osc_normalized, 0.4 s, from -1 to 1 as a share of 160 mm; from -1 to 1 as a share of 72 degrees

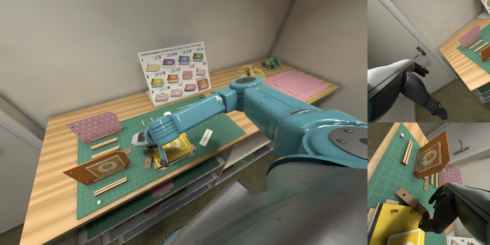R 465 -114 60, 26 -29 -92, 69 73 -4, 14, tips 17 26 106, 17 68 108, 6 44 74. L 361 417 363, 0 0 -100, -100 0 0, 96, tips 15 12 123, 21 -106 124, 4 -106 125. Base. Head -37 47. Camera 140 -48 522, 54 -41 -73, -60 -80 0

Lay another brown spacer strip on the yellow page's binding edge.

[0.017, -0.025, -0.082, 0.000, 0.000, 0.000, 0.70, 0.000, 0.000, 0.000, 0.000, 0.000, 0.000, 0.000, 0.000, 0.000, 0.000, 0.000, 0.000, 0.000, 0.000, 0.000, -1.00, 0.000, 0.000, 0.000, 0.000, 0.000, 0.000, 0.000, 0.000, 0.000, 0.000, 0.000, 0.000, 0.000, 0.000]
